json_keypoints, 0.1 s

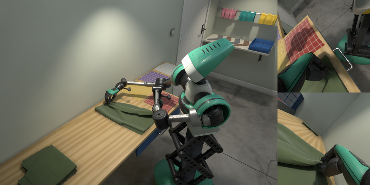R 593 -412 900, 44 29 -85, 65 55 53, 0, tips 16 35 125, 22 50 126, 4 50 127, -12 47 122, -28 49 109. L 223 -207 904, 35 34 -88, 61 62 48, 0, tips 16 -41 125, 21 -55 127, 1 -51 125, -13 -47 122, -28 -49 109. Base. Camera 564 983 1924, -14 -82 -56, -99 16 1
{"right": {"points": [539.7, -446.8, 1001.4, 586.3, -417.7, 894.2, 599.5, -406.5, 904.9], "thumb": [16.2, 34.9, 124.6], "index": [21.8, 50.4, 125.7], "middle": [3.5, 50.2, 126.8], "ring": [-12.5, 47.1, 122.1], "little": [-27.6, 49.3, 109.2]}, "left": {"points": [181.1, -247.6, 1008.6, 228.9, -201.1, 908.4, 216.7, -213.6, 898.7], "thumb": [16.4, -41.1, 124.8], "index": [21.5, -54.8, 126.9], "middle": [1.3, -50.9, 125.1], "ring": [-12.7, -47.0, 121.6], "little": [-27.5, -48.8, 109.3]}, "base": [0.0, 0.0, 0.000]}

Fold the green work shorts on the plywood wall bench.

{"right": {"points": [538.6, -447.3, 996.9, 585.2, -418.4, 889.8, 598.2, -407.4, 900.2], "thumb": [20.7, 75.7, 102.3], "index": [17.7, 25.2, 112.9], "middle": [5.5, 35.7, 118.5], "ring": [-12.4, 47.1, 121.5], "little": [-27.5, 49.6, 109.2]}, "left": {"points": [176.4, -250.7, 999.5, 224.3, -204.6, 899.1, 212.1, -217.1, 889.5], "thumb": [21.0, -82.0, 101.1], "index": [18.9, -27.0, 113.7], "middle": [4.7, -40.0, 118.9], "ring": [-12.5, -47.1, 121.8], "little": [-27.7, -49.0, 109.3]}, "base": [-0.1, 0.0, 0.000]}
